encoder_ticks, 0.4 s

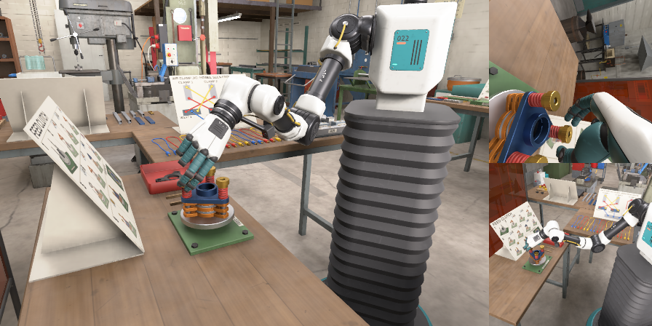R joints 31 15 87 2 -67 -39, 616 -398 126, 25 -57 -78, 91 41 0, 40, tips 15 19 125, 24 74 125, 6 74 125, -10 40 66, -21 39 59. Torso joints 397. Base. Camera 1135 -44 373, -87 -38 -33, -40 92 1
2396,2218,3040,2072,1285,1607,40,15,19,125,24,74,125,6,74,125,-10,40,66,-21,39,59,397,0,0,2048

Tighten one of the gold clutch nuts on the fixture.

2373,2315,3074,2343,1287,1418,39,15,19,125,24,74,126,6,74,125,-10,40,66,-21,39,59,397,0,0,2048
